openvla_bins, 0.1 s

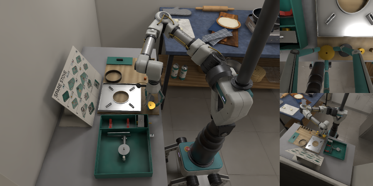R 67 74 1159, -3 66 75, 50 -64 59, 51, tips 0 -31 199, 28 16 199, -27 17 199. Base. Camera 963, 4 -66 -75

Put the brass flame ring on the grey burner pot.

126 125 117 128 128 128 53 128 128 128 128 128 128 128 128 128 128 128 128
